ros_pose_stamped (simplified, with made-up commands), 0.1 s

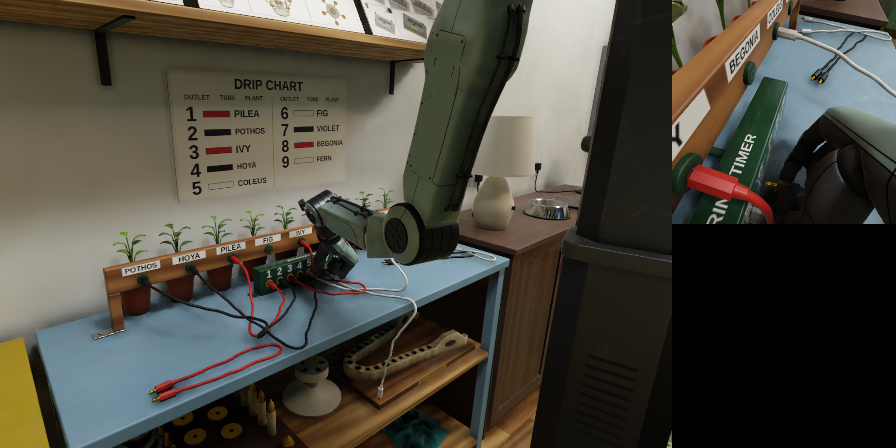R 551 -287 798, 45 7 -89, -33 -92 -23, 0, tips 18 43 128, 25 67 131, 8 54 76, -13 52 67. Base. Camera -109 573 1263, 56 -78 -28, -81 -59 1
pose: {position: {x: 0.5505, y: -0.2872, z: 0.7984}, orientation: {x: -0.953, y: 0.190, z: -0.221, w: 0.078}}
gripper: {position: 0.0000}
thumb: {thumb_x: 0.0181, thumb_y: 0.0428, thumb_z: 0.1281}
index: {index_x: 0.0250, index_y: 0.0672, index_z: 0.1308}
middle: {middle_x: 0.0081, middle_y: 0.0545, middle_z: 0.0757}
ring: {ring_x: -0.0134, ring_y: 0.0516, ring_z: 0.0672}
base: {forward: 0.0000, left: 0.0000, turn_left: 0.000}

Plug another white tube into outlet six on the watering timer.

pose: {position: {x: 0.5490, y: -0.2879, z: 0.7939}, orientation: {x: -0.960, y: 0.178, z: -0.199, w: 0.080}}
thumb: {thumb_x: 0.0246, thumb_y: 0.0620, thumb_z: 0.1179}
index: {index_x: 0.0286, index_y: 0.0490, index_z: 0.1193}
middle: {middle_x: 0.0081, middle_y: 0.0544, middle_z: 0.0758}
ring: {ring_x: -0.0134, ring_y: 0.0523, ring_z: 0.0665}
base: {forward: -0.0003, left: 0.0000, turn_left: 0.000}
